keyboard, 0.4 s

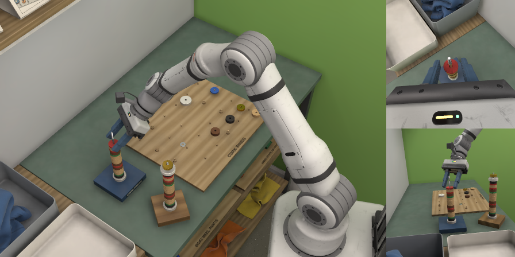R -230 1173 963, -64 72 -28, -40 0 92, 43. Base. Camera 2175, 0 76 65, 100 0 0

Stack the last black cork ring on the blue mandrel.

> d6 r1 w2
